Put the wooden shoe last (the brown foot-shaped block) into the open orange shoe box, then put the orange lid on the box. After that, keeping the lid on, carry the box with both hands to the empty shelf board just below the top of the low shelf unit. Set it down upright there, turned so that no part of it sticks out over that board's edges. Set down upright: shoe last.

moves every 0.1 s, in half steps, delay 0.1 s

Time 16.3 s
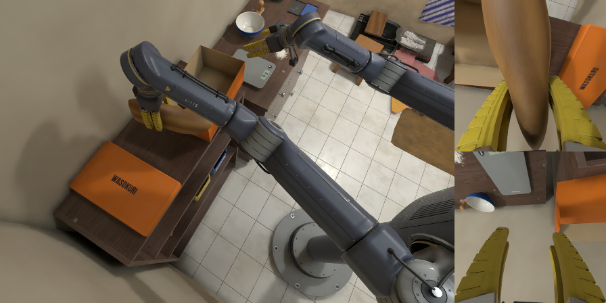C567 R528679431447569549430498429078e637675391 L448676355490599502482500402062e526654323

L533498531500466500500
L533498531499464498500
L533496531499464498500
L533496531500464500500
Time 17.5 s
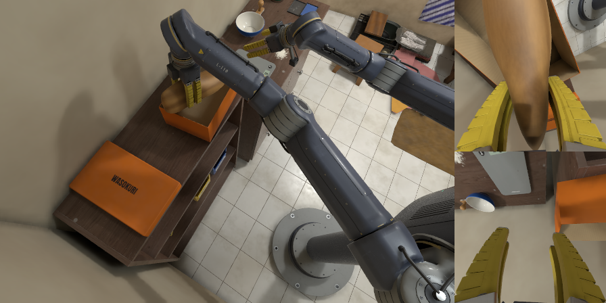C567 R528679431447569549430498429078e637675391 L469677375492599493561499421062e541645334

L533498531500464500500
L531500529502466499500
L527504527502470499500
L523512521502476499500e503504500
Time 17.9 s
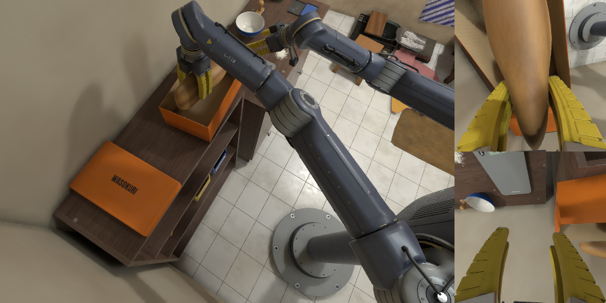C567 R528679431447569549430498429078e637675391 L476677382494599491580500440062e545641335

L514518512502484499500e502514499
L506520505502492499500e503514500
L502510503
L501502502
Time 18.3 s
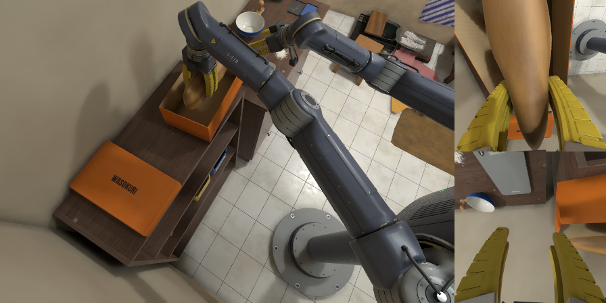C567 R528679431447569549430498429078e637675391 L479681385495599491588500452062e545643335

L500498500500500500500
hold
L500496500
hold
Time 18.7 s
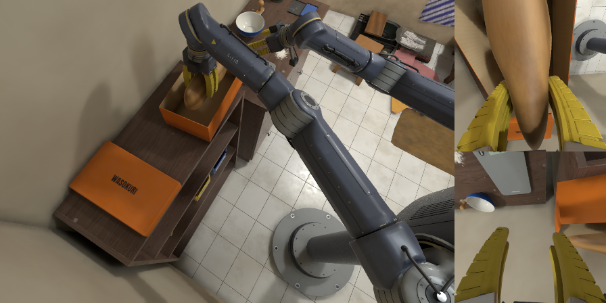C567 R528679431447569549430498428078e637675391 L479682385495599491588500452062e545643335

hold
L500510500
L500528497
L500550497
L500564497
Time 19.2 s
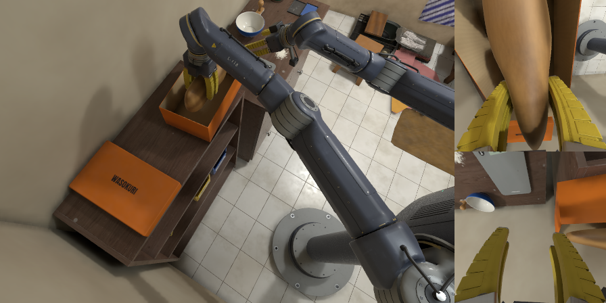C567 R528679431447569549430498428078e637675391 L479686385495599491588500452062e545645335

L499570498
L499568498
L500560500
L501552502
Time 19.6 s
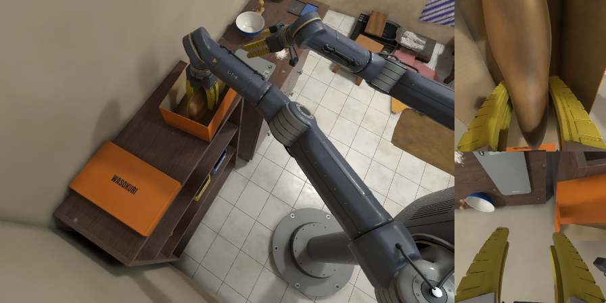C567 R528679431447569549430498428078e637675391 L479702384495599491588500452062e546655334

L501540502
L500532500
L500522500
L500516500
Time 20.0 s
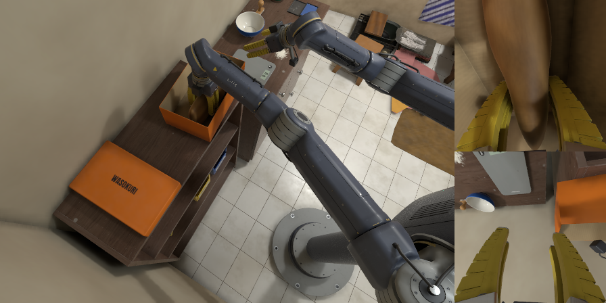C567 R528679431447569549430498429078e637675391 L479710385495599491588500452062e546661333

hold
L500498500
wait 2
L500500500500498500521
hold
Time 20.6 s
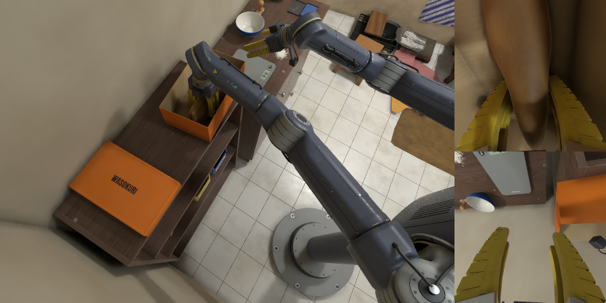C567 R528679431447569549430498428078e637675391 L479712385495599491588500452062e546662332

hold
hold
hold
hold
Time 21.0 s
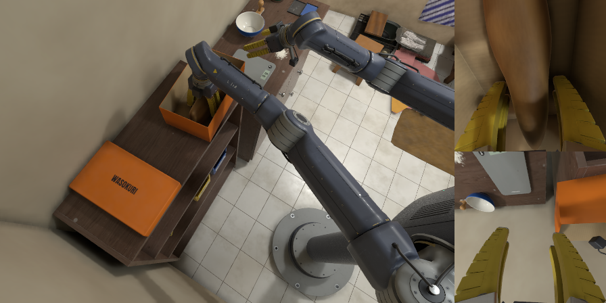C567 R528679431447569549430498428078e637675391 L479712385495599491588500452084e545662332

hold
hold
L500484500500500500493
L500462500
L501434502
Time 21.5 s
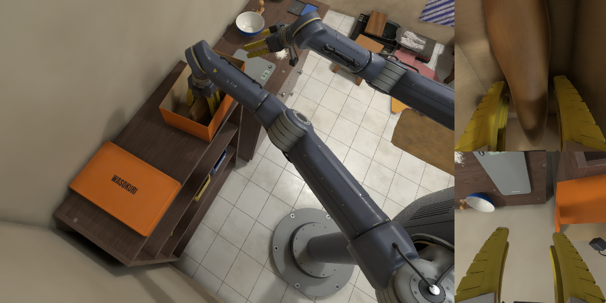C567 R528679431447569549430498428078e637675391 L479710384495599491588500452084e546662333

L503416500
L500398500
L499392498498502501500
L492394493498506501500
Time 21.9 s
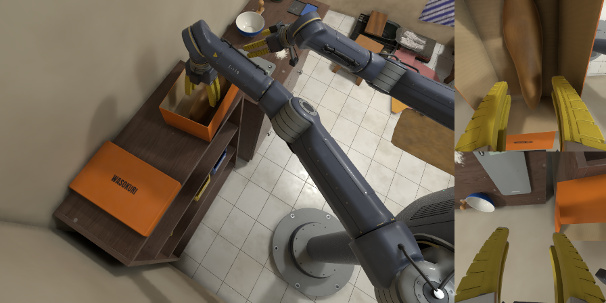C567 R528679431447569549430498429078e637675391 L479691385495599491588500452078e547651335

L486404485498510504500
L471432471497520510500e497486500
L460466463496528515500
L453492457495532516500
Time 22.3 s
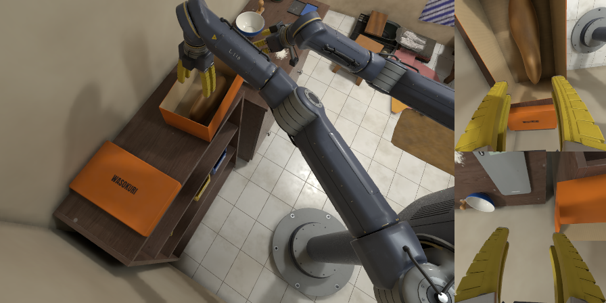C567 R528678431447569549430498428078e637675391 L475673380488599491582504442078e546641336

L452502456495534516500
L452506456495534516500
L452508456495532516500
L453508457495532516500
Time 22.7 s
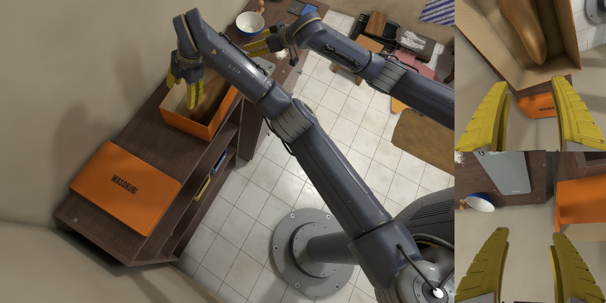C567 R528679431447569549430498428078e637675391 L465673371474596492564511424078e546652335

L455508456495534516500
L453506457495534516500
L453506457496532518500e471564467
L453506457496532518500e467564462
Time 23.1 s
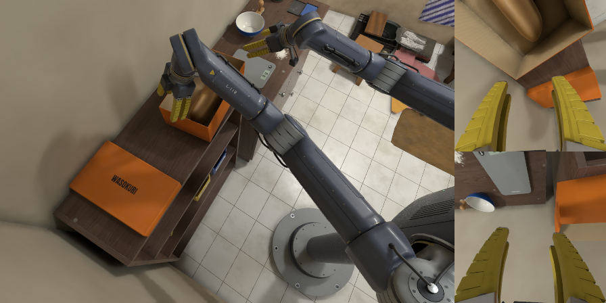C567 R528679431447569549430498428078e637675391 L455674361461592497541514410078e542665330

L455508456495534516500e467560459
L456506458495532516500
L453506457496532515500
L453506457496534515500
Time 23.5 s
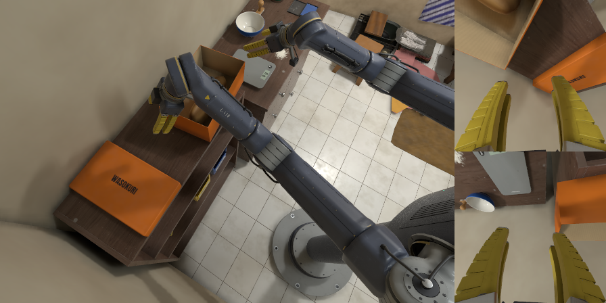C567 R528679431447569549430498428078e637675391 L445676352450587505516514402078e536678322

L455506456495534516500
L453504457496532518500
L453504457497532517500e455544436
L455506456496532515500
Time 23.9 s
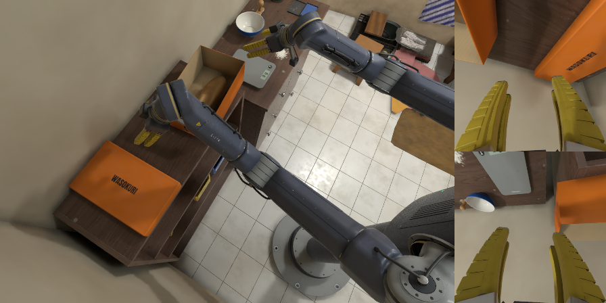C567 R528679431447569549430498428078e637675391 L435676343442580515490511401078e528687311

L452510456496534515500
L450514452497534517500
L445520446497532517500
L439534441496530515500
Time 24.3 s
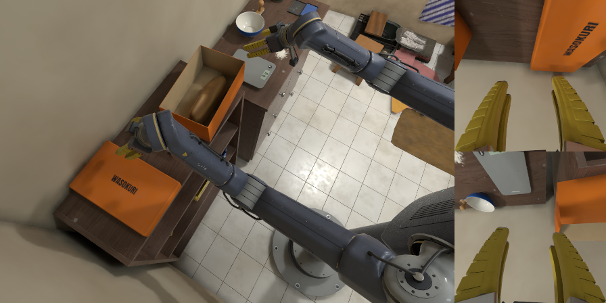C567 R528679431447569549430498428078e637675391 L425679333438574527465505407078e518696296

L435548439497526512500e456536393
L439558441499518508500e465532399
L445564446501510504500
L455560456
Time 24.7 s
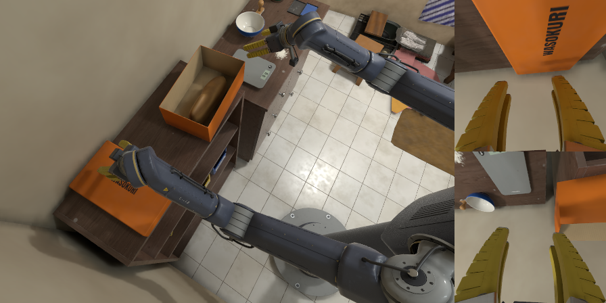C567 R528678431447569549430498428078e637675392 L412689320438570536450500414078e510703275

L464550465
L477536475
L485526484
hold
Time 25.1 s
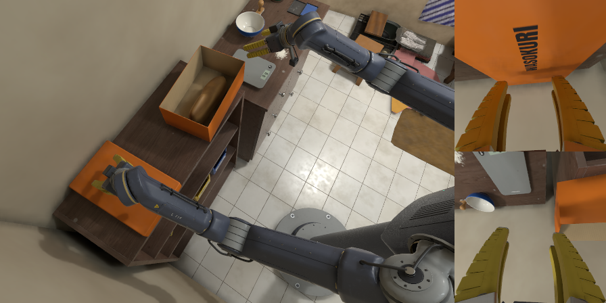C567 R528679431447569549430498428078e637675391 L405699314438570537449500414078e508706265

L498504497
hold
hold
R501496484500498500500 L500506500498500497500
R504492465 L498510501496500495500
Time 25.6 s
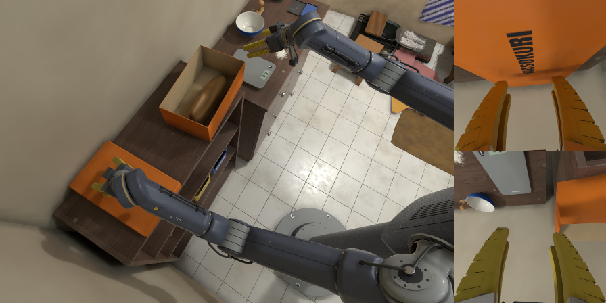C567 R528679431447569549430498428078e637675391 L404700313438569537449500414078e508706263

R505490439500496500500e503508498 L498512501497500492500
R505490419499494496500 L500512500497500492500
R504492405496494491500 L500514500496500495500
R499494394493494488500 L498514501
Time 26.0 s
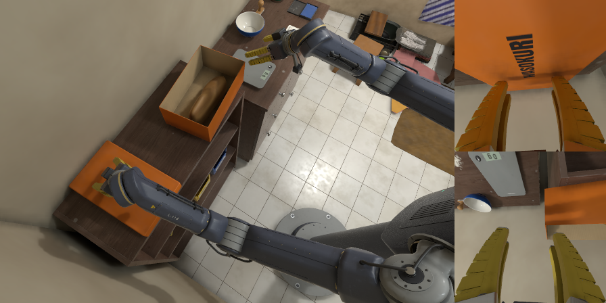C567 R529677419446569548432498426078e637677391 L404702313442573535449500414078e507705264

R495498392491492484500 L503510500
R490504393488492484500 L510506500
R486510394489492486500 L523504501
R480514393492492489500 L534504499
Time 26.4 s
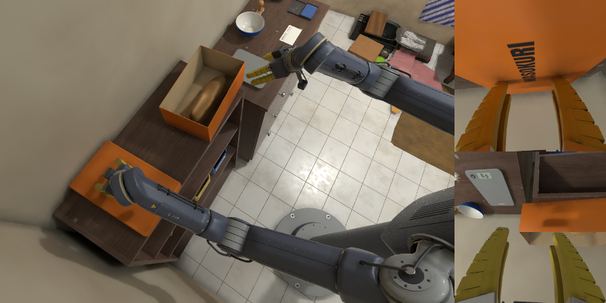C567 R529676396450577541436500423078e630677386 L405704313442574534449500414078e507705264

R474518395496492495500 L544504499
R468524399500492503500 L550504500
R464530405504494509500 L554504500
R461536407508494514500 L554504500
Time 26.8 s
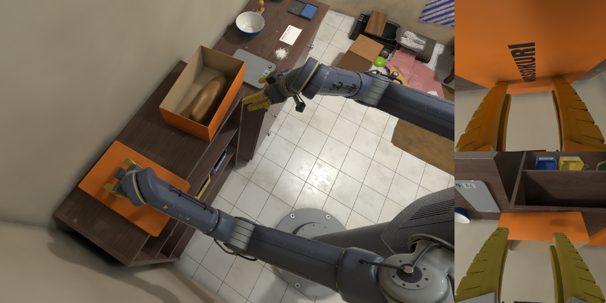C567 R524680374451579536441500419078e621679379 L414704313442574534449500414078e513711266

R456538411510492520500 L553504498
R453542413512492523500 L553504501
R451546417512492523500 L554504500
R447548422514492522500e488530464 L554504500
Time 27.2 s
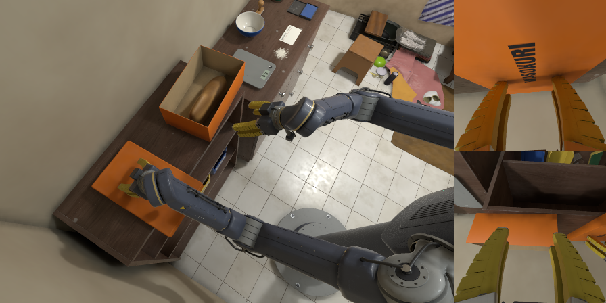C567 R515688354439569539445498417078e617689369 L425704313442574534449500414078e520717268

R448550429513492520500e486520468 L550504500
R450550435510494517500e485516466 L547504500
R455544446507494512500 L537504500
R463536460503494508500 L526504501
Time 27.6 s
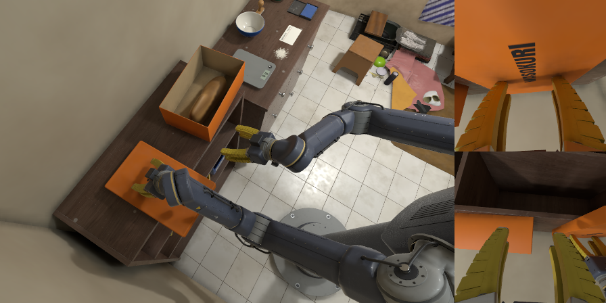C567 R504699338428556541449498414078e613694360 L436704312442574534449500414078e528722271

R474528472 L513504500
R483518483501498502500
R491510492
hold
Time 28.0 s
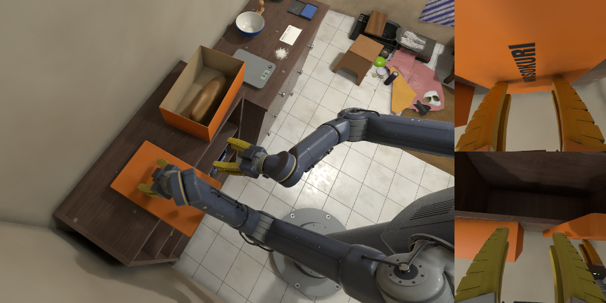C567 R498705331425553541451498413078e610695355 L439704313442574534449500414078e530723272

hold
hold
R497500502 L500494500
R494502502 L500482497
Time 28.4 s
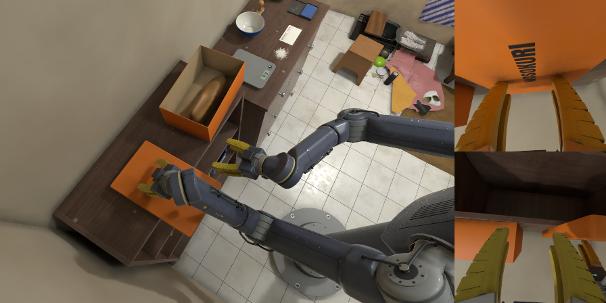C567 R497705331425552541452498413078e610695355 L439704312442574534449500414078e530723272

R490504503 L497472482
R485506504 L493470463501500502500
R482508506 L485480436502500503500
R478508507 L481492417504500505500
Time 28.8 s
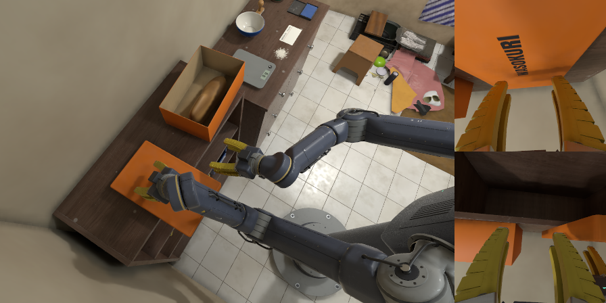C567 R495706332425553541451498413078e609694355 L439699307441573535449500414078e529721274

R476510505e488484501 L480498405505502506500e486516438
R476510505 L480500405505502506500e487516432
R476508508501500502500 L481500404505500506500
R475508506 L480500405505500506500
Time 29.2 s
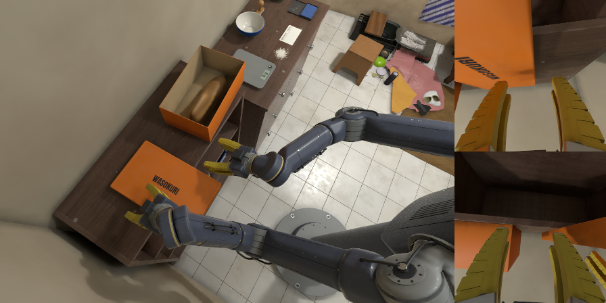C567 R490708333425552541451498413078e607691354 L434698287439569538448501414078e526723262

R476508505 L483508410506500508500
R478508507 L487522422508502511500
R480506507 L495540454511502514500
R482504503 L501550482511502514500
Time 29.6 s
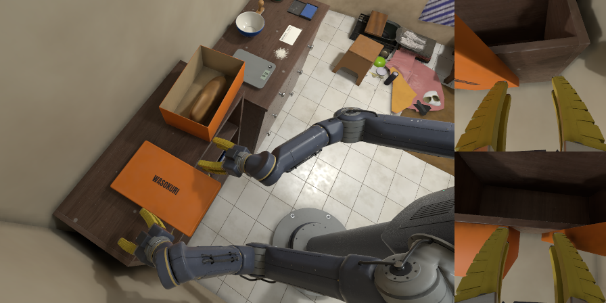C567 R484710335425552541451498413078e604689352 L431702269434563542447501415078e527727248

R488502501 L506546498510500513500
R491502502 L505534504506500511500e547526500
R491500494 L507518510
R490500487 L509506516501500502500
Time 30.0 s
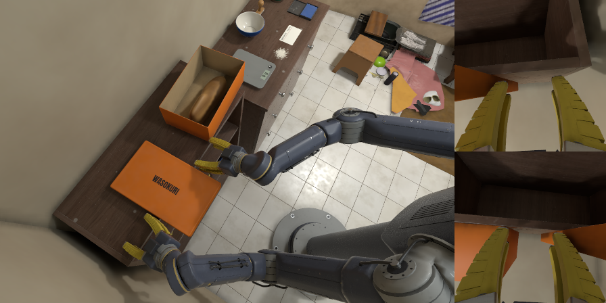C567 R482710335425552541451499413078e603688351 L432710269430555546446502416078e538735243

R491500484 L509500516
R492500486 L509500516
R493502488
hold
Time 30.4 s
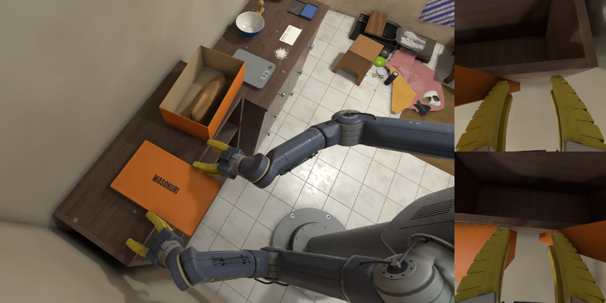C567 R481710333425552541451499413074e601688349 L434710271429554545447501415074e540735245

hold
R496490488 L507490510
R498476491e494486502 L508478511
R504462499 L514464519
R510456507 L521458529
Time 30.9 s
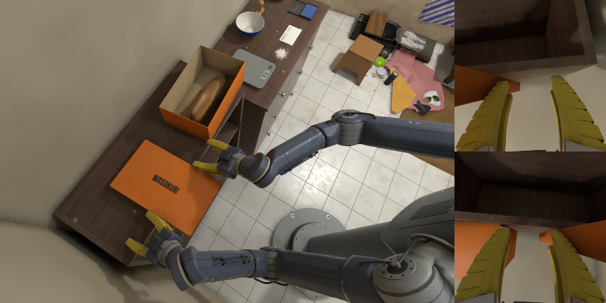C567 R481708333425552541451499413074e601687349 L434708271429554545447501415074e539735245

R513458510 L524458532e488490531
R510462507 L521464529
R507472502 L516474525
R503480498 L513482520
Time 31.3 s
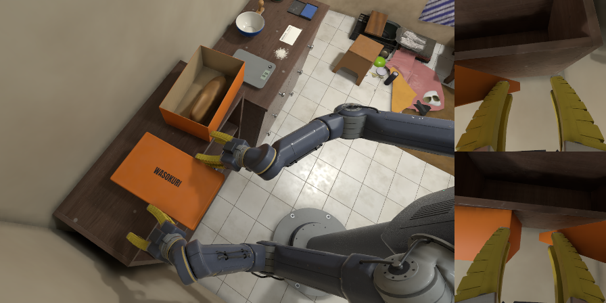C567 R484700337425552541451499413074e603685354 L437700275429554545448501415074e536733250

L509490516
hold
hold
R498480491e494488502 L508482511
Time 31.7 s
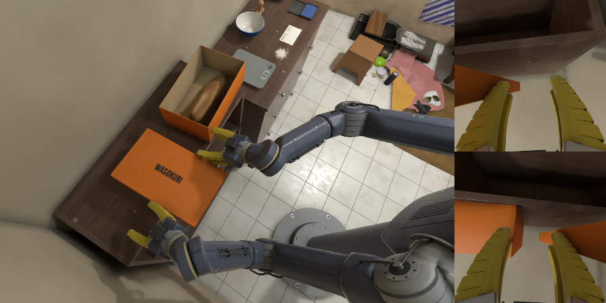C567 R485698339425552541451499413074e603685355 L438697276429554545447501415074e535732251

R501460494e493480508 L512462516
R504434499e493472510 L515436521
R508416507498498501500e492466516 L517416527
R512408523498496501500e500460527 L527408540503500500500
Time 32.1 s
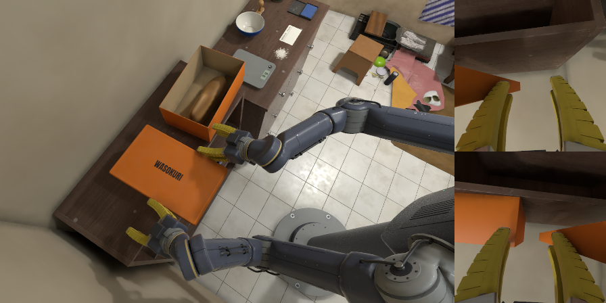C567 R486690340425552541451499413074e603681358 L439690278429554545447501415074e531729254

R517414543498494501500e512458543 L538416554503496500500
R520444567500488500500 L554444572503492500500
R521474586500484500500 L565474584503488500500
R520490597498480501500 L572492591503482500500
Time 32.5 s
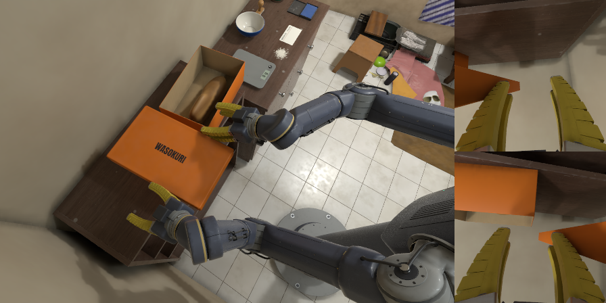C567 R490674351423551538455500411074e607673368 L446674286427554542451502413074e525720269

R517496597498476501500 L575498588501480502500
R514498596498474501500 L580500588501478502500
R511498596498472501500 L584500590502476499500e566506556
R510500594497472500500 L584498590502476499500
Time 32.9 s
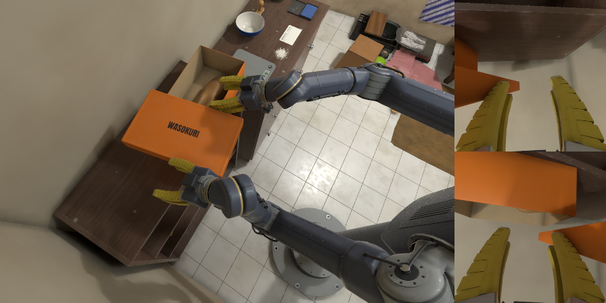C567 R495673374418551526469500405074e621670383 L461673303421553530466502406074e538723282

R508498588498470501500 L583498588501476502500
R507498584498470501500 L584498587501476502500
R505498581498472501500 L583500585503476500500e565490554
R502496573498472501500 L578498582502476499500e559484553
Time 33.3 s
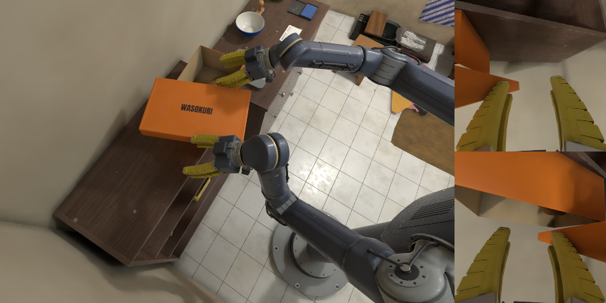C567 R497673395415552509489500401074e631664393 L478673320416553514485502401074e551722293

R502498566498474501500 L570498578502478499500
R500500557498478501500 L564500572503480500500
R500504547498480501500 L558504564503482500500
R498510534501484502500 L548512554502486499500
